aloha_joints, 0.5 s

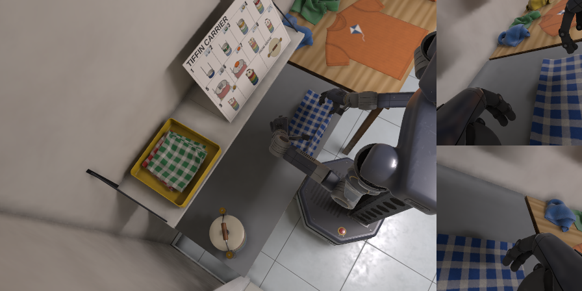R joints -26 -33 -2 115 -32 -52 68, 321 -149 86, 12 16 -98, 92 -40 5, 44, tips 15 17 124, 24 76 126, 7 76 125, -10 40 66, -22 39 59. L joints -14 4 10 88 40 -69 -52, 424 45 86, -6 -22 -97, -62 77 -13, 43, tips 15 -18 124, 24 -76 125, 6 -76 125, -10 -40 66, -22 -39 60. Torso joints 722. Base. Camera 205 588 1484, 29 -21 -93, -82 -56 -13
[-0.244, 0.063, 0.175, 1.535, 0.703, -1.213, -0.901, 0.45, 0.015, -0.018, 0.124, 0.024, -0.076, 0.125, 0.006, -0.076, 0.125, -0.010, -0.040, 0.066, -0.022, -0.039, 0.060, -0.460, -0.572, -0.034, 2.005, -0.563, -0.905, 1.183, 0.46, 0.015, 0.017, 0.124, 0.024, 0.076, 0.126, 0.007, 0.076, 0.125, -0.010, 0.040, 0.066, -0.022, 0.039, 0.059, 0.722, 0.000, 0.000, 0.000]

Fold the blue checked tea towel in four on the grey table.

[-0.260, 0.200, 0.139, 1.370, 0.718, -1.309, -1.021, 0.45, 0.015, -0.018, 0.124, 0.024, -0.076, 0.125, 0.006, -0.076, 0.125, -0.010, -0.040, 0.066, -0.021, -0.039, 0.059, -0.378, -0.513, -0.211, 1.956, -0.729, -1.056, 1.405, 0.46, 0.015, 0.017, 0.124, 0.024, 0.076, 0.126, 0.007, 0.076, 0.125, -0.010, 0.040, 0.065, -0.022, 0.040, 0.059, 0.722, 0.000, 0.000, 0.000]
